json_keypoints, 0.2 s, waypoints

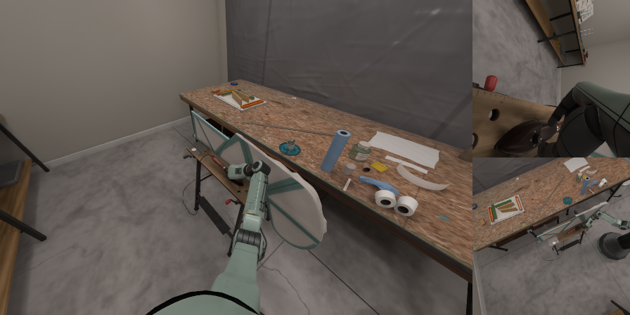R 691 -397 831, 55 -34 -76, 53 85 0, 18, tips 20 30 148, 20 82 150, 8 53 90, -13 48 80. Base. Head -31 40. Camera 103 -44 1559, 65 -39 -65, -52 -86 0
{"arm": {"points": [625.6, -355.3, 922.4, 681.1, -412.6, 830.7, 701.3, -380.6, 830.7], "thumb": [19.7, 30.3, 148.4], "index": [20.4, 81.9, 149.8], "middle": [8.0, 52.5, 89.8], "ring": [-13.0, 48.2, 79.8]}, "base": [0.0, 0.0, 0.000], "head": [-0.542, 0.704]}

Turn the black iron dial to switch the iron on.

{"arm": {"points": [631.4, -357.6, 914.8, 686.8, -414.9, 823.1, 706.9, -383.0, 823.1], "thumb": [19.4, 30.2, 148.8], "index": [20.1, 81.7, 149.9], "middle": [7.2, 52.5, 90.0], "ring": [-13.0, 48.2, 79.9]}, "head": [-0.543, 0.704]}
